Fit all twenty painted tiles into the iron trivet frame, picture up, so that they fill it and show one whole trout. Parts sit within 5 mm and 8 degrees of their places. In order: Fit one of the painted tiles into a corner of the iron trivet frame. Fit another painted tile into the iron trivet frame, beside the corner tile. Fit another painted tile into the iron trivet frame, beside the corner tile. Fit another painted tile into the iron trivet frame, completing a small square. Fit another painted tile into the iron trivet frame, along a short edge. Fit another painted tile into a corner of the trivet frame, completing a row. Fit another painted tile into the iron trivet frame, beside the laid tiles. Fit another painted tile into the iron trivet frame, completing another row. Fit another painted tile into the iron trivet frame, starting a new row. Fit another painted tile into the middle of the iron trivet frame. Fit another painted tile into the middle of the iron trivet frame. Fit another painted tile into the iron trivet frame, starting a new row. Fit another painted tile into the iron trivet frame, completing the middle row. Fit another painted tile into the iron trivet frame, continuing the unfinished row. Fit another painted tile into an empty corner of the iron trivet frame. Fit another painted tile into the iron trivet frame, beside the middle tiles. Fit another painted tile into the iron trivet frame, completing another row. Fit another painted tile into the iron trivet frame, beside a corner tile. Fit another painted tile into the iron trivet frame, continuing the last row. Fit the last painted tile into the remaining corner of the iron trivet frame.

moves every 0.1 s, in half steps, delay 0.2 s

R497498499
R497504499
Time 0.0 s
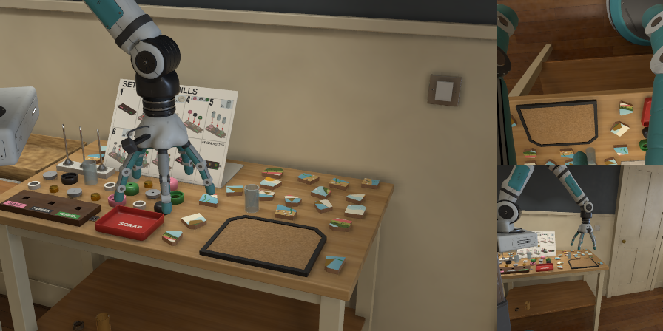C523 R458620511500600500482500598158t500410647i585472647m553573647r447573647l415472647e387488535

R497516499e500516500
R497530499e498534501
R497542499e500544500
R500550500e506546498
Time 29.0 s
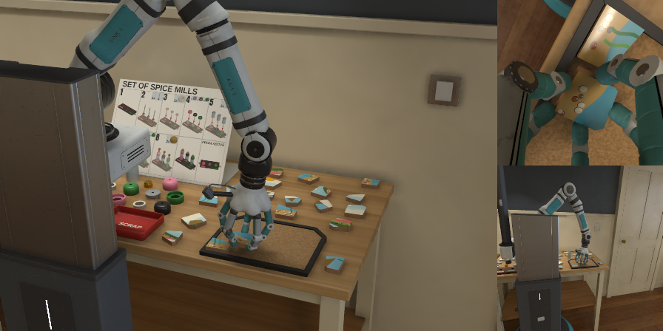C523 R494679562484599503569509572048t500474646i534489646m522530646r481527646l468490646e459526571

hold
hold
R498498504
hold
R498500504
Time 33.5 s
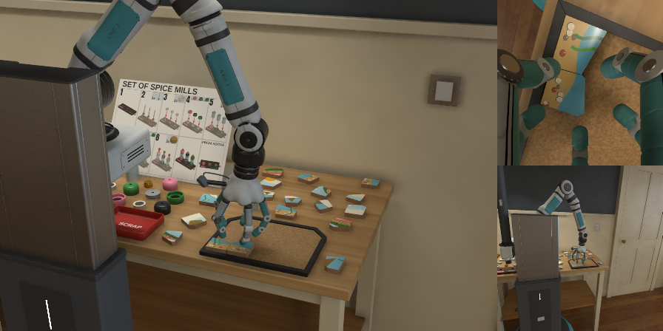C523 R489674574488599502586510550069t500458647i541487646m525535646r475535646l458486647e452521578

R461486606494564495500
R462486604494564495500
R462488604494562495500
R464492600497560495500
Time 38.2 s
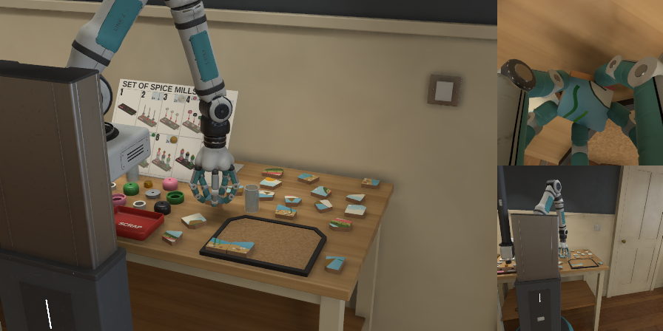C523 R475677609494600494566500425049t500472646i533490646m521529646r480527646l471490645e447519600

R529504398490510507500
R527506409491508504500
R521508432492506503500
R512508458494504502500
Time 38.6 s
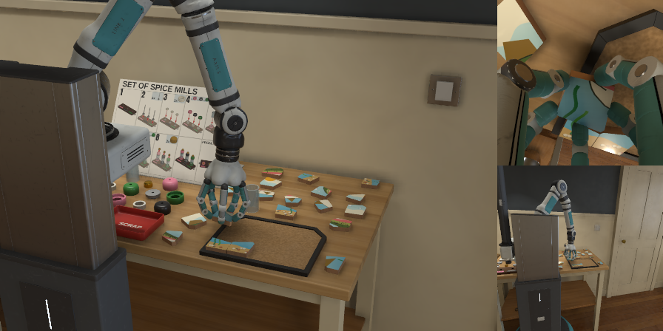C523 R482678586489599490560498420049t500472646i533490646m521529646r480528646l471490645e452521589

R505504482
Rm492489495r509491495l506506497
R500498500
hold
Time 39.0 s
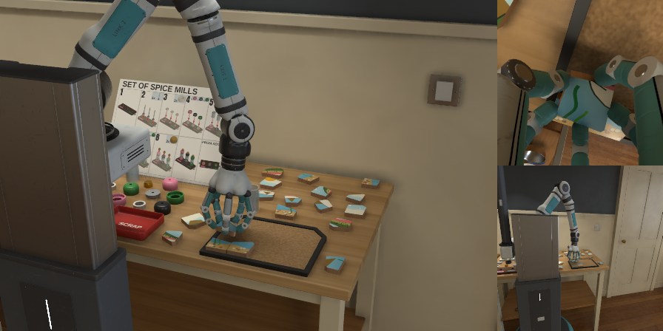C523 R484679581488598488558497419049t500472646i533490646m521529646r480528646l471491645e455522586

hold
hold
R498500501
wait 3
R498504504502504499500t500506498i489505496m491489495r509491495l506505498
R495508506502506499500
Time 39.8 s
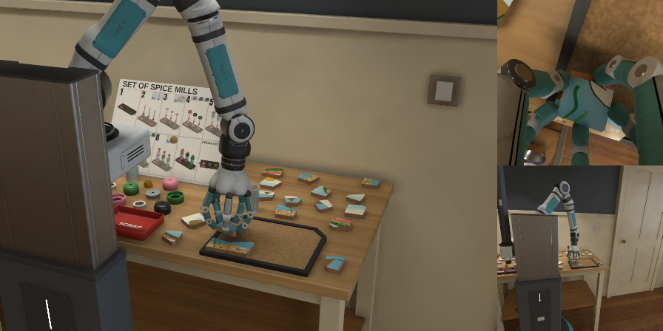C523 R484679581488598487558497419049t500472646i533490646m521529646r480528646l471491645e455522586

R495512503
R498516501
R500516500
R499510498
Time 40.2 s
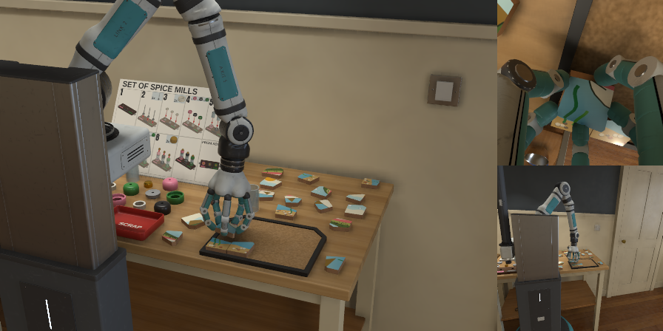C523 R483681582488599488556497417049t500471646i533490646m521529646r480528646l471491646e457524587

R498504494500498500500
R497500492500496500500
hold
hold
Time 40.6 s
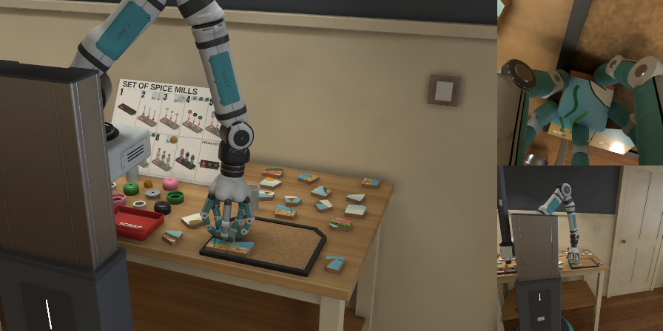C523 R483684581488599488557497418049t500471646i533490646m521529646r480528646l471491646e459525586

hold
R499500498t500503499i494503498m495495498r505495498l503502499
Rt500499500i499500500m500499500r500499500l501500500
Ri501500500m500501500r500501500l499500500
Rm500501500r500501500
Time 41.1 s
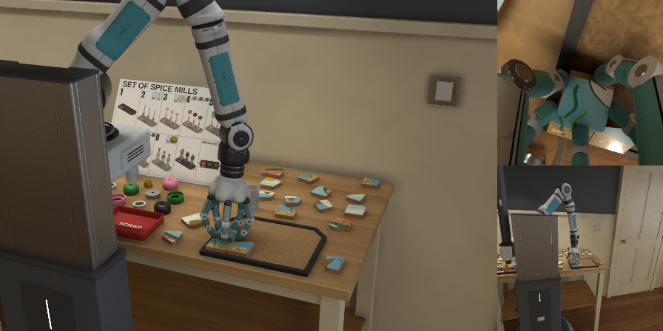C523 R483684580488599488558497418051t500470646i534489646m522529647r480528646l471490646e459525586

Rt500499500m500501500r499501500l498500500
Ri501500500r499502500
Rt500495500i504499500m502504500r497505500l494499500
Rt500491500i508498500m504506500r495508501l493498500
Ri506498500m503504500r494509501
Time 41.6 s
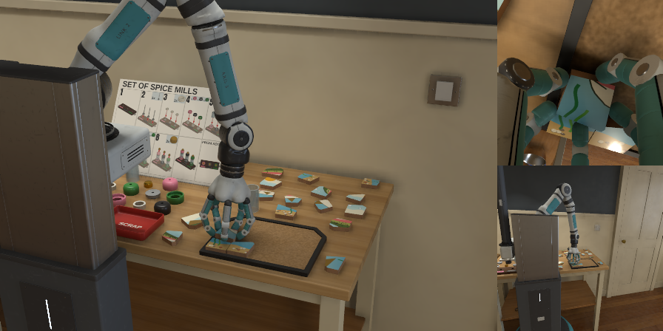C523 R483684580488599488558497418055t500468647i536489646m523531647r479529645l468489646e459525586

Ri502499500m501501500r494508501
Ri499500500m499499500r495506501
Ri498500500m498498500
Ri497501500
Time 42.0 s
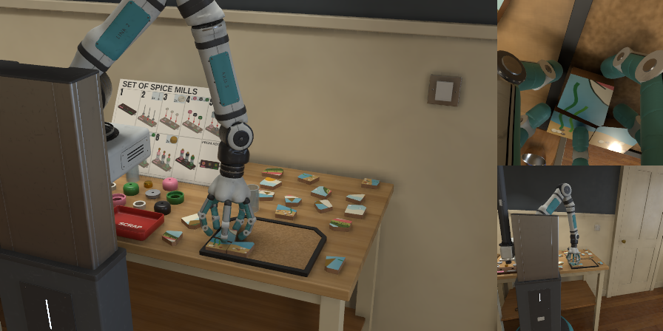C523 R483684580488599488558497418070t500460647i541487646m525535647r473537646l462488646e459525586

hold
Ri499500500r499500501
Rr500499501
hold
R498494501t500495500i504499500m502503500r498503500l495499500
R498484501t500494500i506498500m503504500r497504500l494498500
R501478497502500499500r499502500
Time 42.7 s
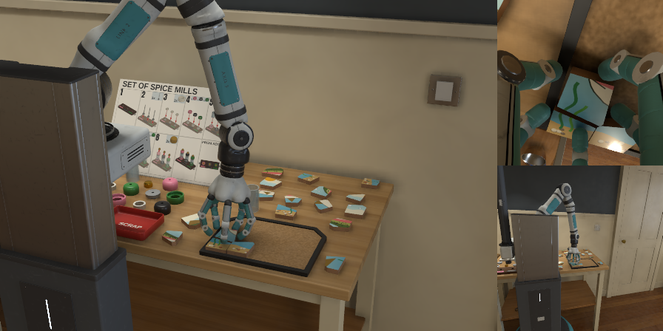C523 R483683580488599488558497418069t500460647i538487646m524533647r472538647l462488646e458525586

R506482491503500498500r501499500
R507494488i501500500r502497500
R505504494
R503512498
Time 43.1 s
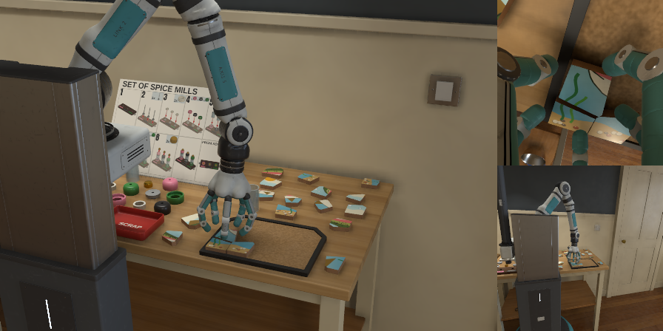C523 R484680579489599489558498418077t500454647i544486646m527537647r471540647l457486646e455523585

R500516500
R496512498
R495504496
R495500496
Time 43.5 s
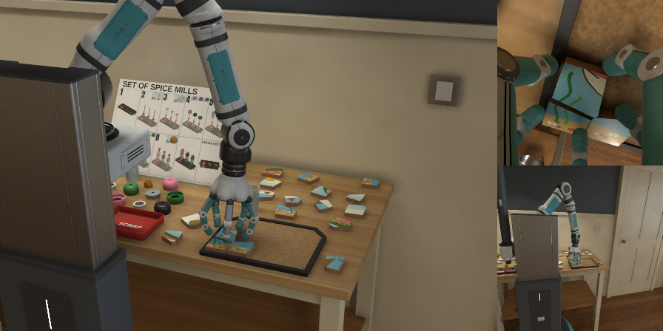C523 R485682579489599489558498418076t500454647i544486646m527537647r472538647l456486646e458524585

R495500496
R495500496
R494498495
R494498495r501499499
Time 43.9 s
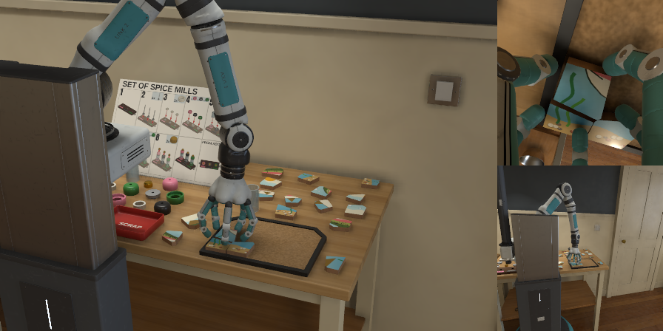C523 R484683578489599489558498418076t500454647i544486646m527537647r472538647l456486646e458525584

R495498496
R496496498
R500492500
R502492503
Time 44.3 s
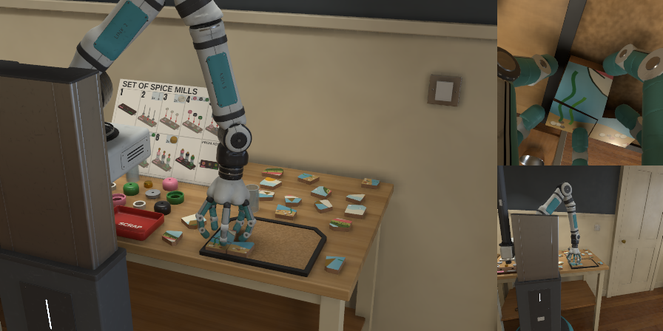C523 R483683577489599489558498418075t500454647i544486646m527537647r473537646l456486646e458524583

hold
R498498501
hold
hold
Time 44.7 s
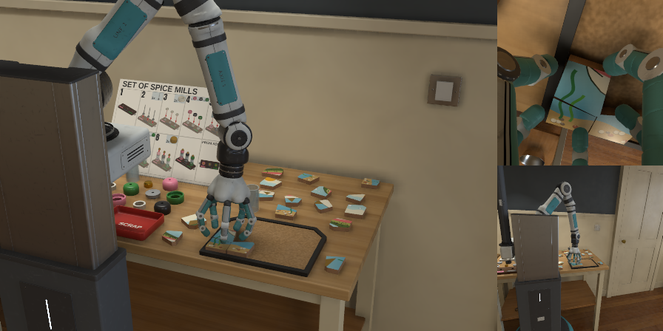C523 R483682577489599489558498418075t500454647i544486646m527537647r473537646l456486646e457524584

R499488498t500501500i499500500m499498500r500499500l501500500
R499474503t500505499i494502499m496494498r503495499l506502499
R503460512501506497500t500501500i499500500m500499500r500500501l501500500
R509454528501514497500
R520456557499524496500i501500501r499502501
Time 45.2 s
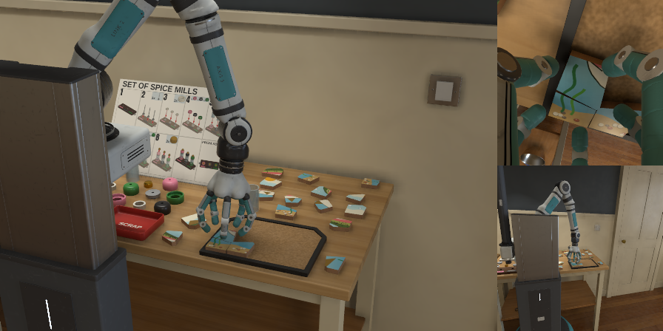C523 R483678578489599490557498418069t500457646i541487646m525534646r475534646l459487646e454522584

R532460582500536493500
R539464599502544492500m500501500
R542468607502548492500
R541476610504548492500
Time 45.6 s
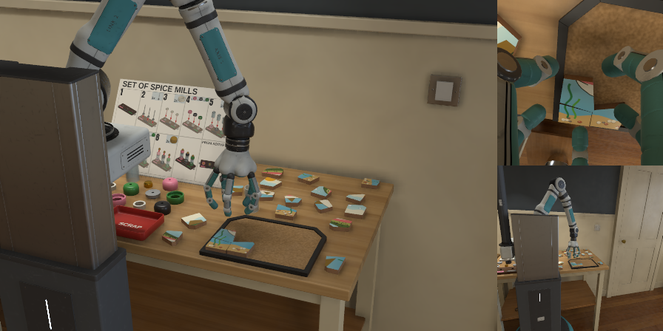C523 R490668595492599492533495406073t500456646i542487647m526535647r474536647l458486646e446517591

R541486610504548492500
R541496610504548492500
R541504610504548492500
R538516602505546494500
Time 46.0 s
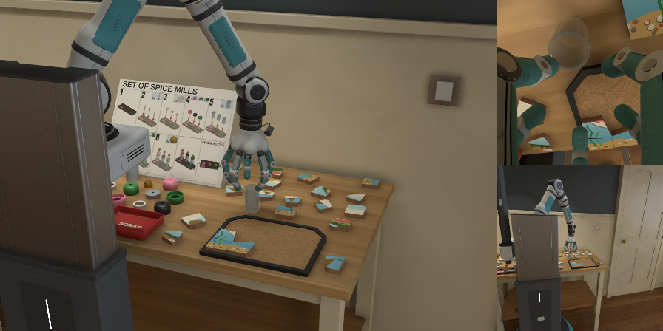C523 R499664620496600496496496400073t500456647i542487647m526536647r474536647l458486646e447519601

R535528590505542494500
R524548564504530495500
R515562536503518498500
R506554513
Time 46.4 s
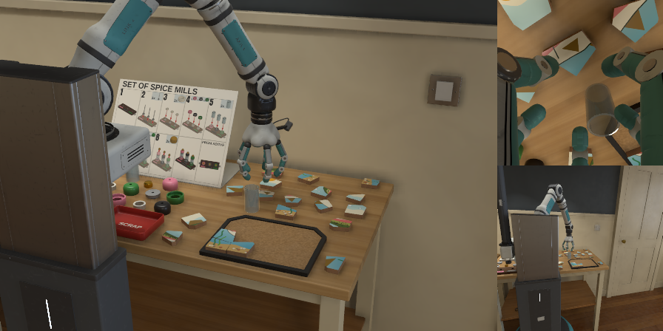C523 R507671640499600499466498406073t500456647i542487647m526536647r474536647l458486646e454527611

R501532502
R498514497
R499502498
hold
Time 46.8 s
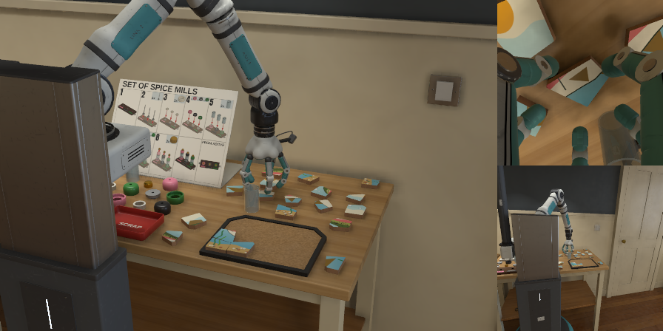C523 R508680642499600500463499407073t500456647i542487647m526536647r474536647l458486646e458532614

hold
hold
hold
R498498497
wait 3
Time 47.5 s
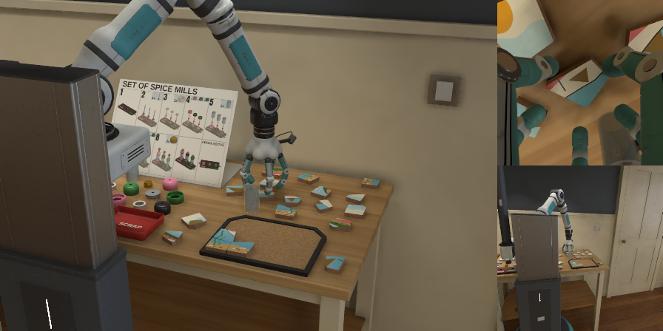C523 R508680642500600500463500407073t500456647i542487647m526536647r474536647l458486646e458532614

R499516498t500503500i496501500m498497500r503497500l502501500
R499534498t500505500i494502500m497496500r503495500l504502500
R497536499m497496500r503495500
R499524498t500505500i494502500m497496500r503495500l504501501
R499512498t500505500i494502500m497496500r504495500l504501501
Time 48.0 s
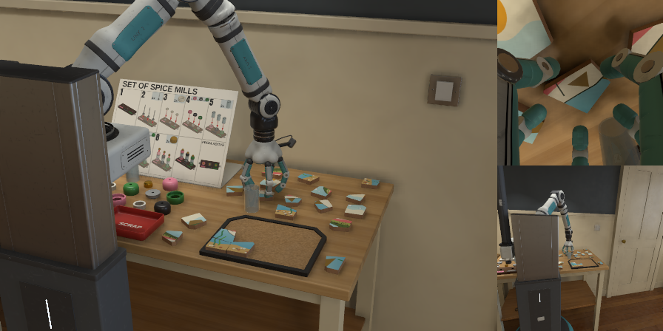C523 R508683642499600500463499407068t500458646i539487647m525534647r476534647l459487646e460535615

Rt500505500i494502500m497496500r504496500l504501500
Rt500505500i499500500m497496500r504495500l501500500
Rt500505500m497496500r501499499
Rt500505500i500500499m497496500r500500499
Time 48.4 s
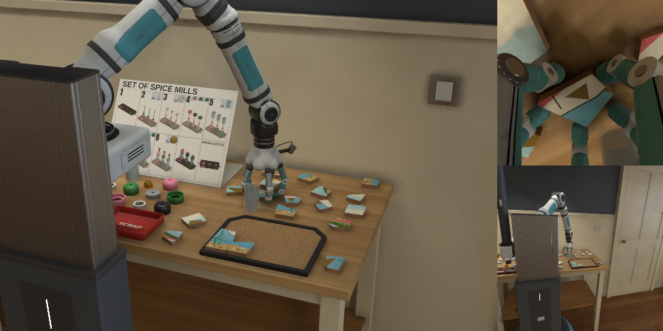C523 R508687642499600500463500407055t500465646i535489648m521529647r479529647l463488647e462537616

R499498498t500505500i499500499m497496500
Rt500505500m497496500
Rt500505500m497496500
Rt500501500m500499500l502500500
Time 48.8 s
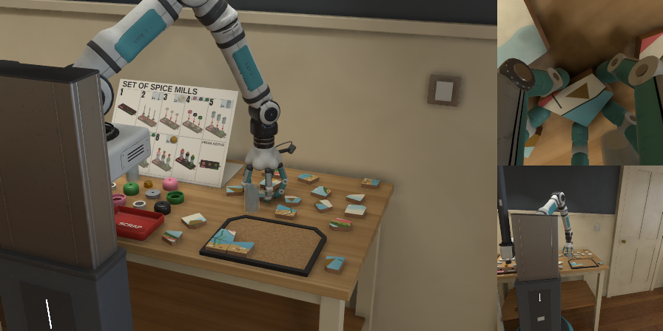C523 R508687642500600500463500407048t500471647i535489647m518525647r479529647l462488647e462537616

Rt500503498i493502498m497495498r504495498l507502498
Rt500507496i489503496m494491495r507491496l512503496
Rt500509496i486504495m492489494r508489495l514504495
hold
R499496498r507491497
R499486498r507492497l512501497
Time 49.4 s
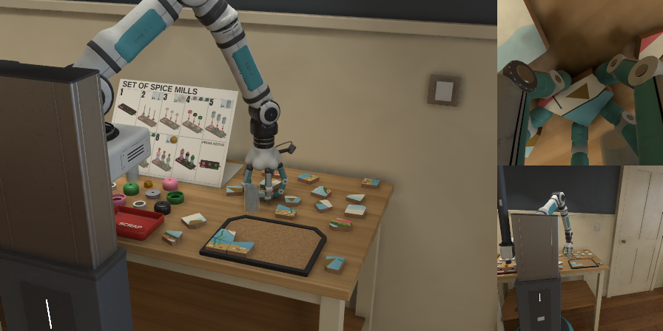C523 R508687642499600500463500407043t500473646i534489646m516522646r480527646l465490646e462537616

R497472499
R499450498
R498430494
R494420473500502500500
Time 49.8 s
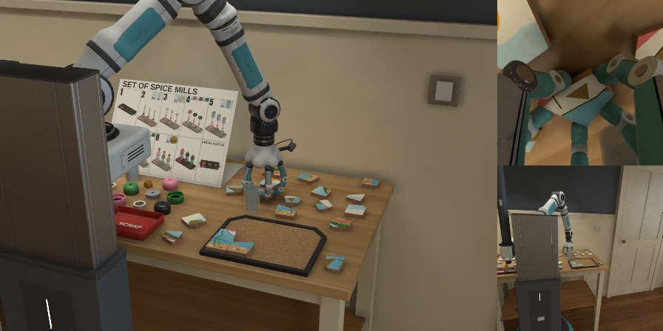C523 R508683642500600500463500407043t500472646i534489646m516522646r480527646l465490647e459533615

R488420447
R484442419498504501500
R479468398498506501500m494490495r508493496l512500496
R478486387499506503500
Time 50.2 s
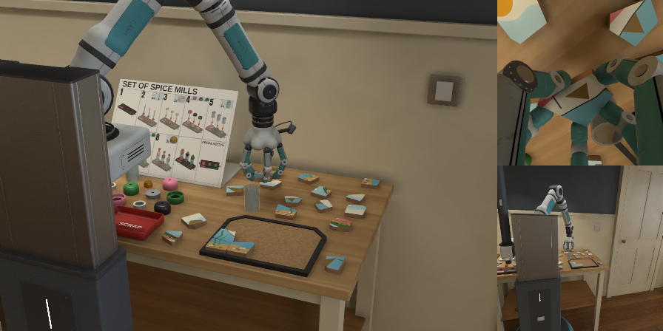C523 R506666634500600500462500407043t500472646i534489646m516522646r480527646l465490647e450522605

R479498384499504503500
R477512385498504501500
R476524383498506501500
R477530385498506501500t500509496l512499496
